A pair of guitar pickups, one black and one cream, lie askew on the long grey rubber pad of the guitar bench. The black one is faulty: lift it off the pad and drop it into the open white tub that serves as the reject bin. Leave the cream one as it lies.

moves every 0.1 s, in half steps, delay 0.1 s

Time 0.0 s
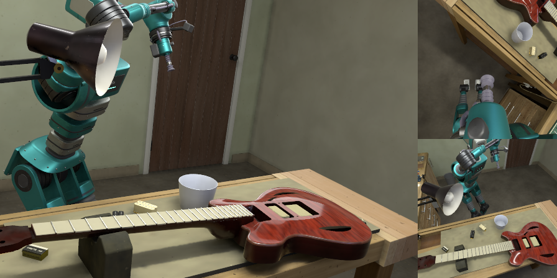C517 R476559601539586467490469405040e438525550

hold
R499504491
R496512479498500501500
R492524452495502503500
R490534427489504505500
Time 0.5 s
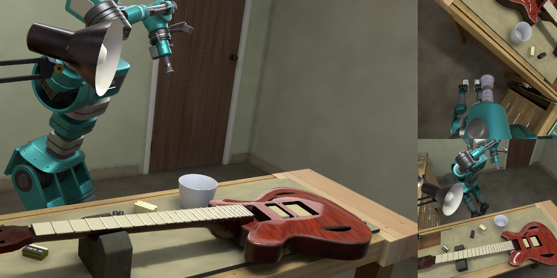C517 R475561598538586467490468406040e437526548

R486544411486504507500
R484546405484504508500
R483548403488504508500
R483548403492504506500e445540438
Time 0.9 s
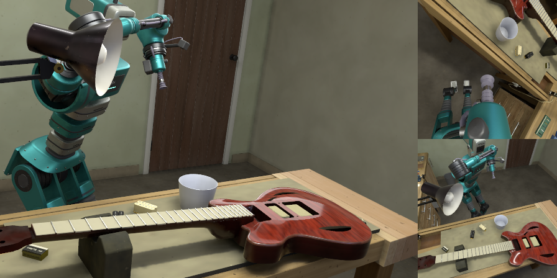C517 R472571578533584457489458410040e431533536

R483548403
R483546403
R485548402498500501500
R483548403
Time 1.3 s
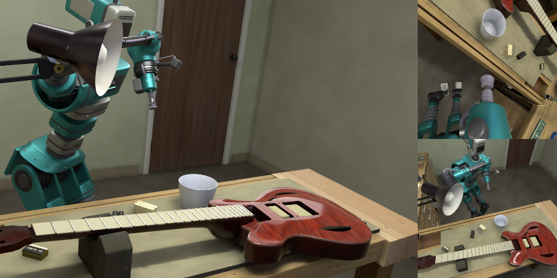C517 R469581557531584454489456411040e417544522

R484546405
R483548403
R483548403
R483546403
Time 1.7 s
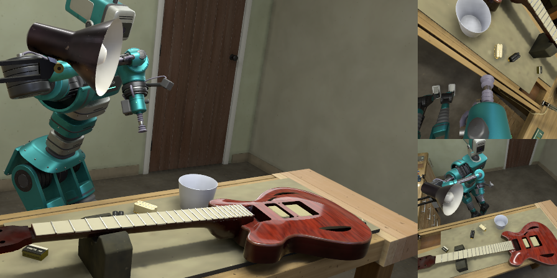C517 R465592535530584454489455411040e399559513

R483548403
R486548403
R486546403
R484546405
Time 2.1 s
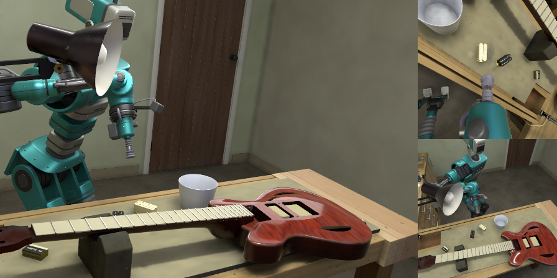C517 R462603514530584454489455411040e383570513

R484544412
R485538423
R491528443
R494518463
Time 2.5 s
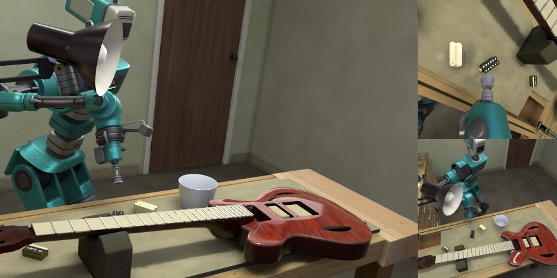C517 R459612496530584454489455411040e375575514

R498508482
R498502494
R500500500
hold
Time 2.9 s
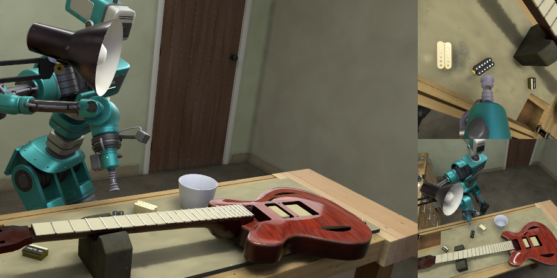C517 R458613492530583454489455411040e374576514

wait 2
R504504495504500502500
R508510490509500506500
R511516488517500511500
R513520487524500515500
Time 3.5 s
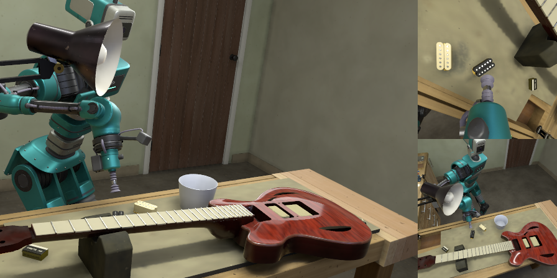C517 R459614491529585457490458410040e376575514

R512524485527500518500
R508526487528500520460
R506526491528500517500
R506526494527500516500
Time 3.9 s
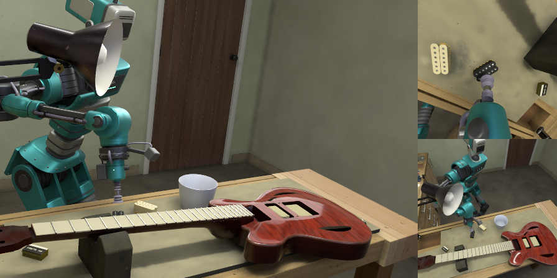C517 R461620488515596477494478403040e387573512

R505526497521500513500
R502526499514500510500
R499520498508500504500
R500516500
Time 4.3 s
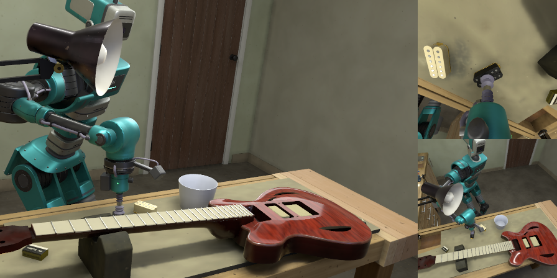C517 R462625487507599490496490401000e392573511

R500508500500500500500
hold
hold
R501496502
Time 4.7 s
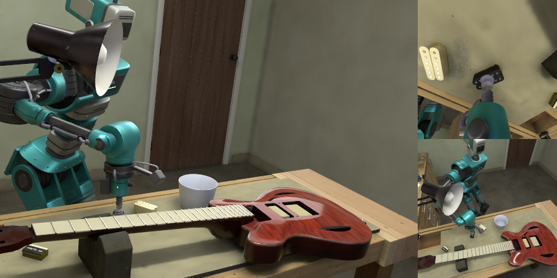C517 R462626487506599492496492400000e393574511

R503482505494500499500
R512464511485500496500
R520452516478500493500
R525452519473500492500
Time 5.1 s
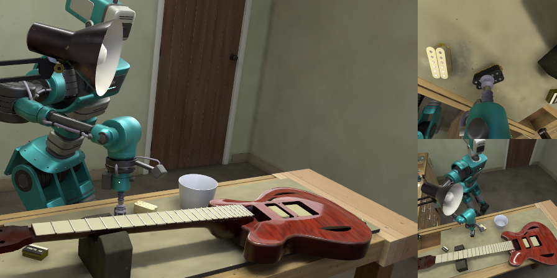C517 R463623488507599487496487401000e392573511

R526456521470500491500
R527460523467500491500
R528462524470502491500
R528464524473502492500e519480499
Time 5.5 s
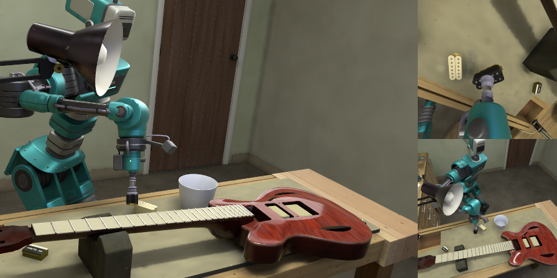C517 R469613493514593465494466406000e393570512

R527470523477500494500
R521476517485500496500
R515484512491500497500
R507490507
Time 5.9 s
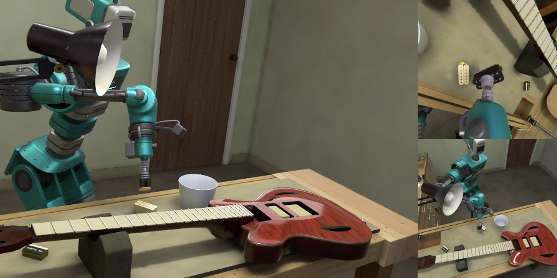C517 R475606497518585450491451413000e397567512

hold
R500500500
hold
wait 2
R511496509
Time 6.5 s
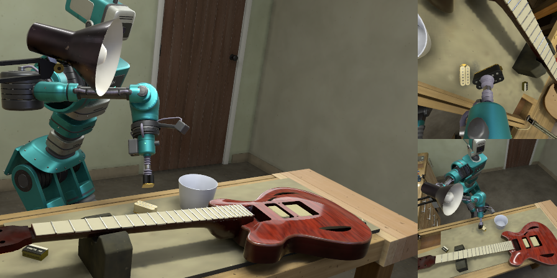C517 R476605498519584449491449414000e398566512

R526490521
R545482539504500502500
R560478551511500502500
R568480555521498506500
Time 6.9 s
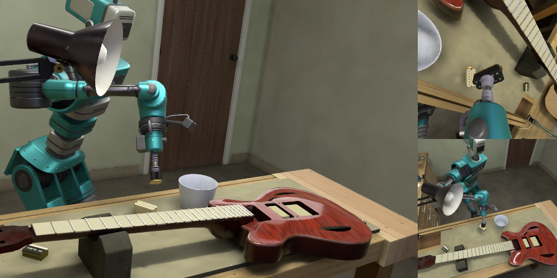C517 R481603503518584450491450414000e404564513

R565484555529498507500
R562494553534498508500
R557504549536498507500e563498523
R549522542533498507500e555506521
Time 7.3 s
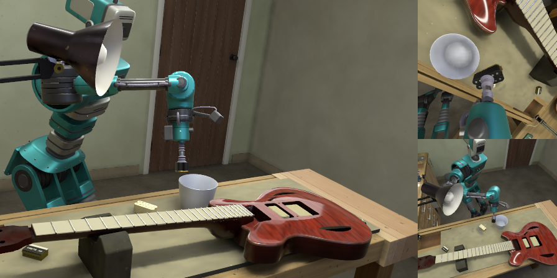C517 R495600515514594468494468405000e420561517

R541540533531500506500
R527554523528500506500
R516560513519498504500
R506560506510500501500
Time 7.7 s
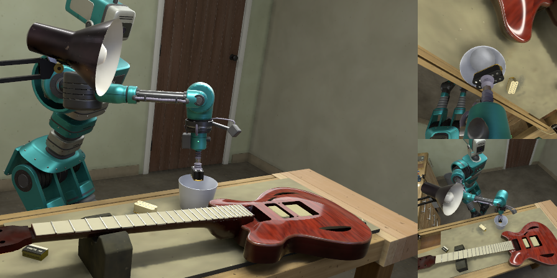C517 R505608522508599491496491400000e431565521

R502556503503500501500
R500550500
R500542500500500500500
R500530500
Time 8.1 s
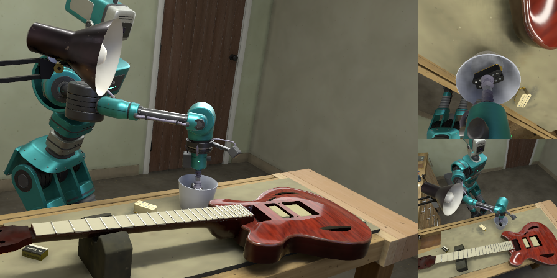C517 R506620523507600495496496400000e432571521

R500520500500500500530
R500510500
hold
hold
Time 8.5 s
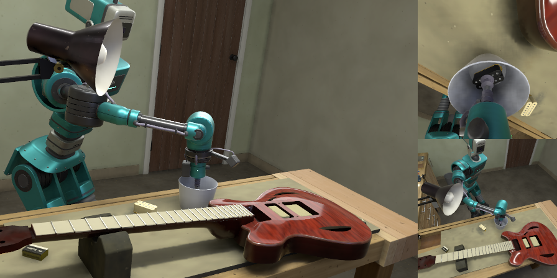C517 R506625523507600496496496400000e433573521

hold
hold
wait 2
R500484500
R500466500498500497500
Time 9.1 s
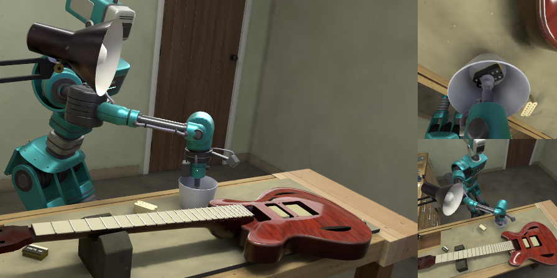C517 R506625523507600496496496400040e432573521

R497450502493500486500
R493438504486500476500
R492436506483500471500
R488442508482500469500
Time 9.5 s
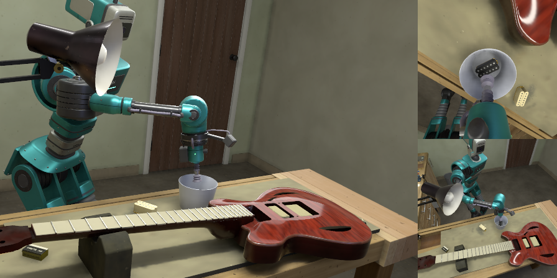C517 R505613524520597488495489401040e427569519

R482448509482500469500
R479452512484500472500
R481464511489500481500e463484491
R485478510495500489500
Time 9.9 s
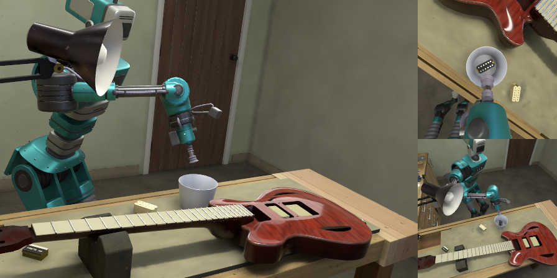C517 R501602526541588476491478403040e417565515

R492490506
R498496501499500498500
hold
hold
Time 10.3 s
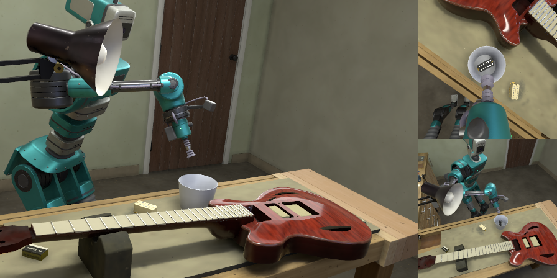C517 R499600527544586475491476403040e413564514

hold
hold
hold
hold
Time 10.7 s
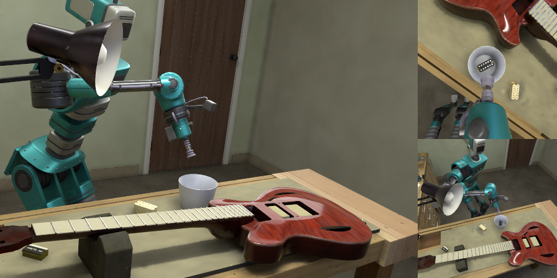C517 R499600527544586475491476403040e413564514

hold
hold
hold
hold
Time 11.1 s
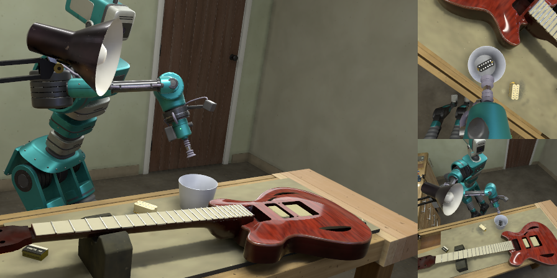C517 R499600527544586475491476403040e413564514

done
